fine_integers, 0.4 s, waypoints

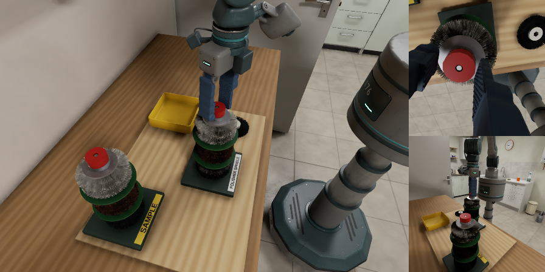R 604 210 1103, 0 -1 -100, -58 -81 0, 46. Camera 604 626 1443, 7 -67 -74, -99 -11 1
60411,21038,110256,29849,-9624,80,4600

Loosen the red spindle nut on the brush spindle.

59570,22593,110274,22579,-21790,-105,4600
